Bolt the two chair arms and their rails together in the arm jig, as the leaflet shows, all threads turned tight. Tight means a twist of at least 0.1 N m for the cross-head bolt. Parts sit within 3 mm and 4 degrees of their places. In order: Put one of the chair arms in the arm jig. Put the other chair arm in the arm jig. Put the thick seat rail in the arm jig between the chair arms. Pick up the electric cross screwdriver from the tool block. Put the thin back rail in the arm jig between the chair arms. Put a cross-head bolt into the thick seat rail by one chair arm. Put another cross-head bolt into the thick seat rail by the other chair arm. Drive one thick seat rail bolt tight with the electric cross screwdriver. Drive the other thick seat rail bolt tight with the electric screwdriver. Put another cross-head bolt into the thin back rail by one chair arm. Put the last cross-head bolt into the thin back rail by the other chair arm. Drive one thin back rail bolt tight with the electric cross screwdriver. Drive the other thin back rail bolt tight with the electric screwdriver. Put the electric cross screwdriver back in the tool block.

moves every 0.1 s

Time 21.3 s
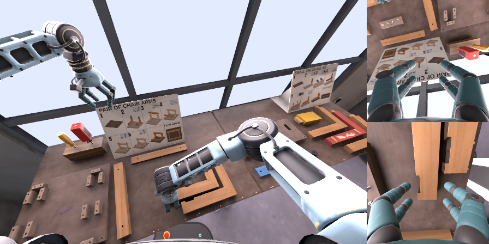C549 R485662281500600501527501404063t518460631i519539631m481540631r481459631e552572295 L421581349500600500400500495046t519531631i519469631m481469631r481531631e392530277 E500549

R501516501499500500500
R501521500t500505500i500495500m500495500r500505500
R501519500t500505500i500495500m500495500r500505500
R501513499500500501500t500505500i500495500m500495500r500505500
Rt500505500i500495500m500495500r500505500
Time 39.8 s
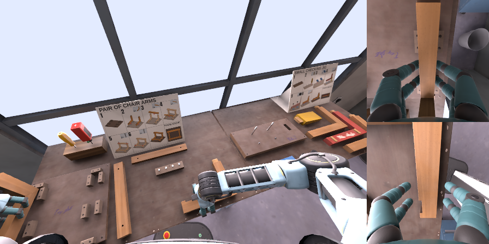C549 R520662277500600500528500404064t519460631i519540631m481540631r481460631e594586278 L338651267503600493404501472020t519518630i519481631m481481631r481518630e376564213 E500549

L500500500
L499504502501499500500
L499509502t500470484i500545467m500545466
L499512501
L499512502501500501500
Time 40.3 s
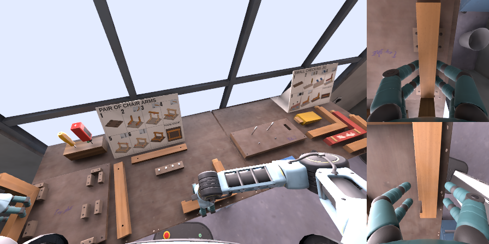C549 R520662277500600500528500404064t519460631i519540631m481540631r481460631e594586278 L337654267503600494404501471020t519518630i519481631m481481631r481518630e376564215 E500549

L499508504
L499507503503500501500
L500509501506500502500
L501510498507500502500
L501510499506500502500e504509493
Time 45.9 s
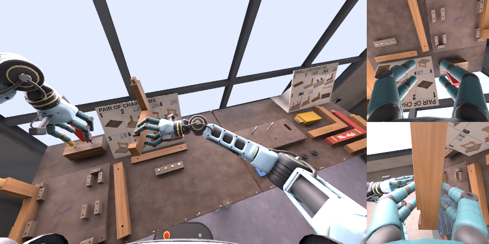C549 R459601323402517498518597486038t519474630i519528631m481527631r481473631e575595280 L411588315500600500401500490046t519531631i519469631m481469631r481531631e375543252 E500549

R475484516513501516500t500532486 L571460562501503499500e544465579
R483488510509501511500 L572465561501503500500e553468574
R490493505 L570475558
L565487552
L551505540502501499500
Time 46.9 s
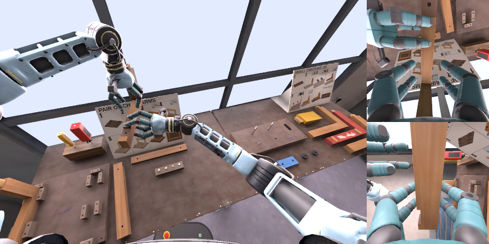C549 R450595329400499499499600500038t519474630i519528631m481527631r481473631e563599278 L448582347500600499400500495046t519531631i519469631m481469631r481531631e401534286 E500549

hold
hold
hold
hold
L501508499499501501500t500495500i500505500m500505500r500495500
L502517500499502502500
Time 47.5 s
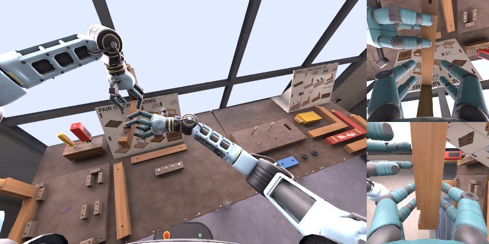C549 R450595329400499499499600500038t519474630i519528631m481527631r481473631e562599278 L448583347500600500400500495044t519530631i519469631m481469631r481531631e401534286 E500549

L502523500499503502500t500495500i500505500m500505500
L502523500499502502500t500495500i500505500m500505500r500495500
L502520499t500495500i500505500m500505500r500495500
L502517499t500495500i500505500m500505500r500495500
L501511498t500495500i500505500m500505500r500495500
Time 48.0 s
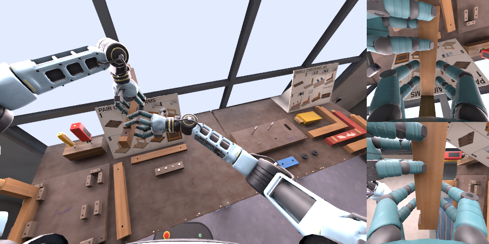C549 R450595329400499499499600500038t519474630i519528631m481527631r481473631e562599278 L448592348498600498400498497029t519522631i519477631m481477631r481523631e402537288 E500549

Lt500495500i500505500m500505500r500495500
L501502498t499500500i500505500m500505500r500495500
Lt500494498i500509498m500509498r500492498
Lt500481492i500527487m500528487r500474488
R502498499502500500500 Lt500470484i500541473m500542473r500459473
R502498499501500500500t500525491i500461481m500462482r500538481 Lt500467481i500545467m500545467r500455467
Rt500509498i500485496m500486496r500514496 Lt500468482i500544468m500544468r500456468
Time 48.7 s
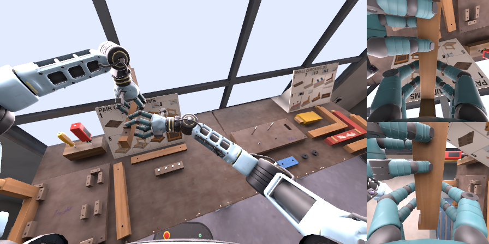C549 R450595329400499499499600500038t519474630i519528631m481528631r481473631e562599278 L448594348498600498400498497020t518518630i519481631m481481631r481518630e402538288 E500549

Rt500499500i500501500m500501500r500499500 Lr500456469
R503499499t500497500i500503500m500503500r500497500
R504499499t500495500i500504500m500504500r500495500
R510499499t500487501i500510500m500511500r500487500
R518499498i500511500m500512500
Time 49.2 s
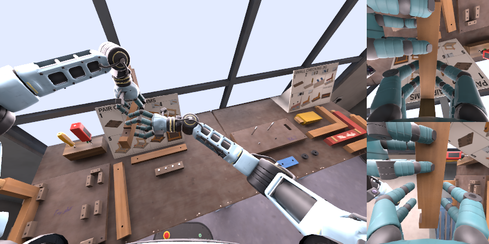C549 R451595329400499499499600500050t519468630i519534631m481534631r481468631e563599278 L448594347498600498400498497020t518518630i519481631m481481631r481518630e402538288 E500549

R529500498501500499500i500507499m500507500r500492500
R539502497500500497500i500502500 L501498498
R548509493500500489500 L497500493
R554517488501500478500i500499500 L491503485500499500500
R560527485501499466500 L479509470499496499500
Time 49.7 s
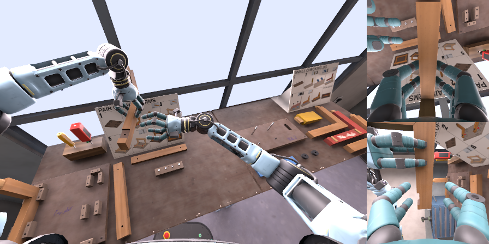C549 R465598327400509499509600500065t519460631i519541631m481541631r481460631e577597276 L447595346498600498400498497020t518518630i519481631m481481631r481518630e400538287 E500549

R564534485501499456500 L468517456499494499500
R566539490501499450500 L457528443499492499500
R566540498501500446500 L451538436498492499500
R564540506501500445500 L448546432498491499500
R563538512501501444500 L448552432498491499500
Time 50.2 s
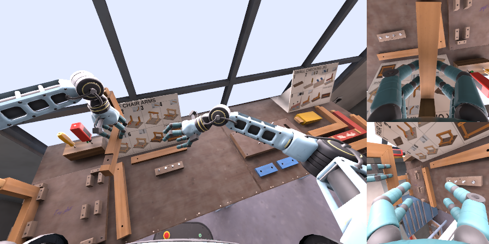C549 R491615324428569498569572502065t519460631i519540631m481541631r481460631e595577282 L429608325500600497401499487020t518518630i519481631m481481631r481518630e383544270 E500549

R561537514501501444500 L449555432497492499500
R559535514502501445500 L450556432497492499500
R553531512502501450500 L450555431498493499500
R545525509502501457500 L450554431498493500500
R534518506501500467500 L452552433498494500500
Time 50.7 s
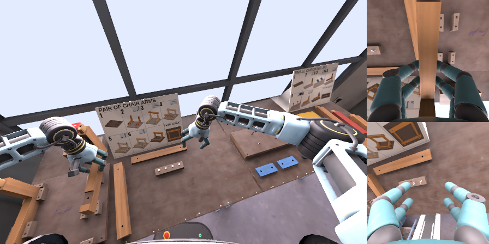C549 R513628329484599499599516501065t519460631i519540631m481541631r481460631e589566290 L410630300502600495403501477020t518518630i519481631m481481631r481518630e372552242 E500549

R524512503501500477500 L457549439498494500500e500505443
R515507501501500486500 L466545452e501503461
R508504500 L476541465499497500500e501502477
L487534479e500501494
L494527489t500469484
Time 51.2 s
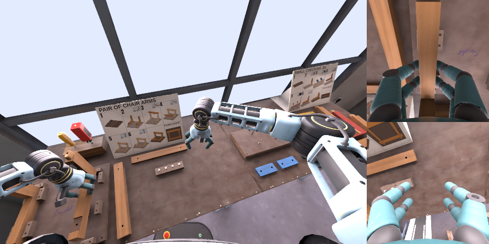C549 R518631330500600500600500501065t519460631i519540631m481541631r481460631e584565293 L398647285503600493404501472020t518518630i519481631m481481631r481518630e372553227 E500549

L498516495
hold
hold
hold
hold
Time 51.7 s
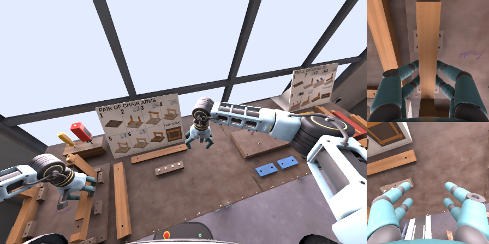C549 R518631330500600500600500501065t519460631i519540631m481541631r481460631e584565293 L397651284503600493404500472020t518518630i519481631m481481631r481518630e372553229 E500549

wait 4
L501497500
hold
hold
hold
L500504500501500500500
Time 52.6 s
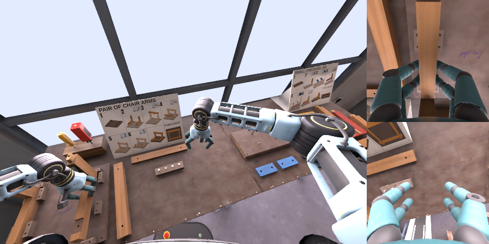C549 R518631330500600500600500501065t519460631i519540631m481541631r481460631e584565293 L397650284503600493404500472020t518518630i519481631m481481631r481518630e372553229 E500549

L500509501502500500500
L500514500
L500515501t501470484m499545467
L500512502
L499508504501500501500
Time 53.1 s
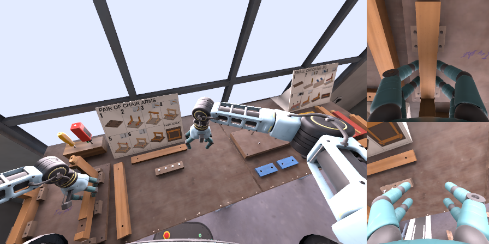C549 R518631330500600500600500501065t519460631i519540631m481541631r481460631e584565293 L397656285503600495404501472020t519518630i519481631m481481631r481518630e372553232 E500549

L500508503504500502500
L501510500507500502500
L501510498507500502500
L501510498
L501508499
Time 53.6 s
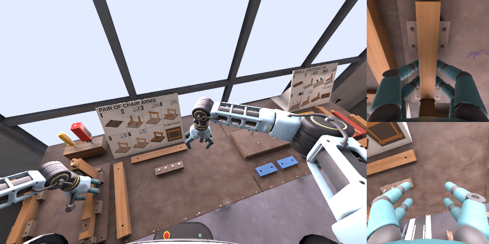C549 R517631330500600500600500501065t519460631i519540631m481541631r481460631e584565293 L397660286501600501404501472020t519518630i519481631m481481631r481518630e372554234 E500549

L501506499
L501504499
hold
L501500499
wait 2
L501499499t500484494i500526488m500526488r500475488
Lt500499500i500499500m500499500r500499500
L501498499t500502500i500498500m500498500r500502500
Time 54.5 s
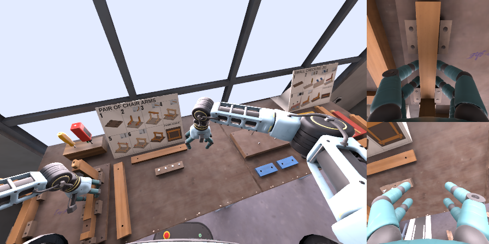C549 R517631330500600500600500501065t519460631i519540631m481541631r481460631e584565293 L397661285501600501404501472022t519519630i519480631m481480631r481519630e372554234 E500549

L501497499t500504500i500496500m500496500r500504500
L501491499t500511500i500490500m500490500r500510500
L501483499t500522500i500479500m500479500r500522500
L501470498t500517500i500483500m500483500r500517500e499493480
L502460495500502500500t500509500i500489500m500489500e501491473
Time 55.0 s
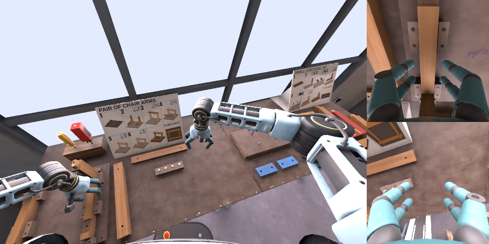C549 R518631330500600500600500501065t519460631i519540631m481541631r481460631e584565293 L397658285501600501404501472052t519535631i519466631m481467631r481533631e372553231 E500549

L505461486500509500500
L509467477500518500500i500499500r500501500
L515477471500530501500
L519483470500539501500
L523488474500547501500
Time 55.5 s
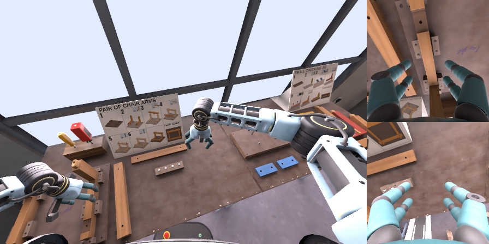C549 R517631330500600500600500501065t519460631i519540631m481541631r481460631e584565293 L400646278500600502400500497063t519540631i519460631m481460631r481540631e373549219 E500549

L524489480500551501500
L524491486499553500500
L523491491499553500500
L523492495499553500500e498501507
L523493498500553500500
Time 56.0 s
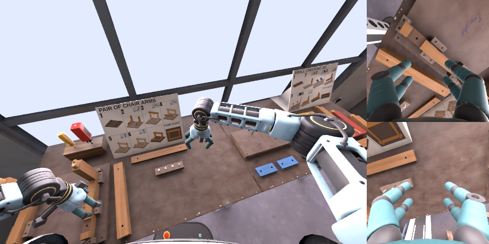C549 R517631330500600500600500501065t519460631i519540631m481541631r481460631e584565293 L409642273500600501421500561063t519540631i519460631m481460631r481540631e373547217 E500549

L522494500500554501500
L521495502500554501500
L521497505500554500500
L520499507500553500500
L519501508500553500500
